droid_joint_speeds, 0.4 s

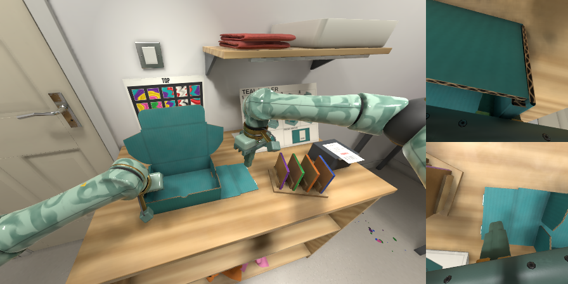R joints 118 47 -102 103 130 -103 68, 531 -234 93, 0 1 -100, -32 95 1, 0. L joints 78 31 -73 113 75 -111 108, 570 105 21, 53 -2 -85, 2 100 -1, 9. Torso joints 197. Base. Head -15 36. Camera 215 -23 445, 78 -21 -59, -26 -97 0

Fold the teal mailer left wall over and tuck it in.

[-0.18, 0.14, -0.12, -0.12, -0.28, 0.24, 0.36, 1.00, 0.00, 0.01, 0.00, 0.01, 0.00, 0.00, 0.00, 0.93, 0.000, 0.000, 0.000, 0.000, 0.00, 0.00]
